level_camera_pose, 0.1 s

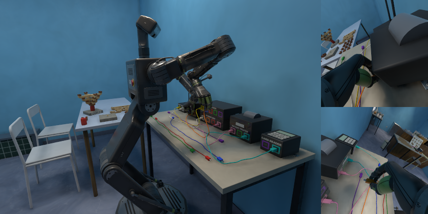R 270 258 986, 18 98 -3, 17 -6 -98, 6, tips 14 36 124, 25 56 126, 7 58 125, -10 43 56, -22 42 51. L 234 400 1369, 11 98 15, 54 6 -84, 6, tips 14 -36 124, 25 -57 126, 7 -57 125, -10 -43 56, -22 -42 51. Base. Camera 444, -1 24 97, 100 5 0
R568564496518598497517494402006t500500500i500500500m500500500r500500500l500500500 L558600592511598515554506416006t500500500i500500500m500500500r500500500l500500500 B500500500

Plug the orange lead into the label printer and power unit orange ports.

R568564496518598497517494402000t503525490i496486494m499489494 L559600592511598515554506416000t504473489i496515494m499512494l501501500
